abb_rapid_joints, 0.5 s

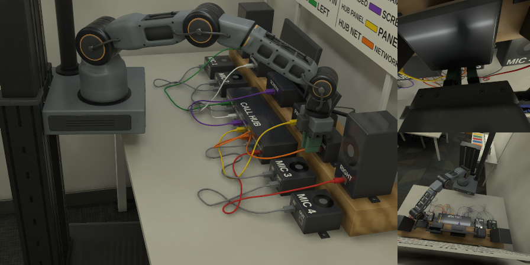R joints 23 67 48 -1 67 -31, 626 -243 122, -3 0 -100, 15 -99 0, 14. Torso joints 541. Base. Camera 178 -1436 889, 10 85 -51, 99 -9 4
MoveAbsJ [22.9,66.7,48.0,-1.0,67.0,-31.4], vmax, fine, tool0;
g_MoveTo 13.8;
Set_torso [541.4];
Set_base [0.0,0.0,0.0];

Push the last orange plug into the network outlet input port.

MoveAbsJ [23.4,64.6,52.0,0.1,63.3,-32.3], vmax, fine, tool0;
g_MoveTo 24.8;
Set_base [0.4,0.0,0.2];
